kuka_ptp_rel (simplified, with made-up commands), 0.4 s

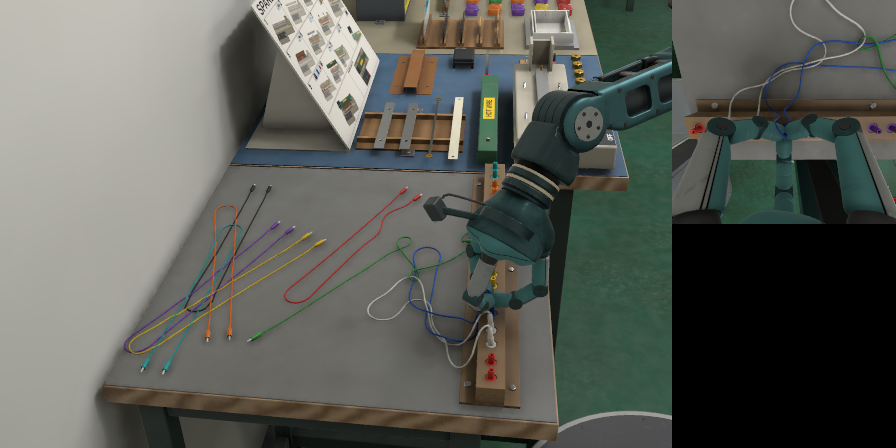R joints -35 -15 98 17 -39 143, 326 176 44, 19 0 -98, -50 -86 -10, 0, tips 0 -8 135, 9 5 136, -6 3 136. Torso joints 833. Base. Camera 349 978 677, 16 -83 -54, -99 -16 -6

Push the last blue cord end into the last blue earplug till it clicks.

PTP_REL {A1 -0.22, A2 -0.30, A3 -0.62, A4 0.08, A5 0.92, A6 -0.08}
GRIP(0.5)
SET_thumb({thumb_x 0.0, thumb_y 3.3, thumb_z -2.5})
SET_index({index_x -4.0, index_y -1.5, index_z -4.0})
SET_middle({middle_x 4.1, middle_y -2.5, middle_z -4.1})
